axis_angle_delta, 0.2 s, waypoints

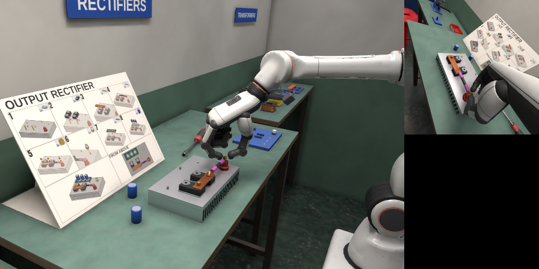R 494 151 75, 1 -1 -100, 78 63 0, 2, tips 25 50 154, 25 84 157, 9 61 104, -14 57 93, -31 56 82. Base. Camera 155 950 476, 43 -83 -36, -88 -48 6

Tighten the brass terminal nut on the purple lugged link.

position: 0.1 0.1 0.0; rotation: 0.03 0.02 1.00 11.8; gripper: 0.4; thumb: 0.0 -0.2 0.1; index: 0.0 0.0 0.0; middle: 0.0 0.0 0.2; ring: -0.1 0.0 0.1; little: 0.0 0.0 0.2
